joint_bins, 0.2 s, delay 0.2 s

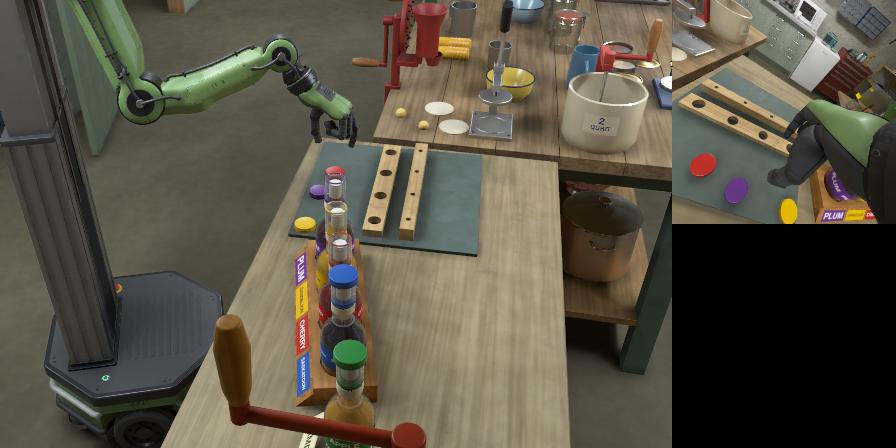R joints 11 14 100 -76 29, 541 -273 169, 2 5 -100, 90 -44 0, 38, tips 15 10 124, 15 83 125, 7 44 74, -10 40 66. Torso joints 869. Base. Camera 306 -1609 941, 14 79 -59, 98 -18 -1

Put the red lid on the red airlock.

129 114 113 144 98 103 128 128 128 128 128 128 128 128 128 128 128 128 128 128 128 128
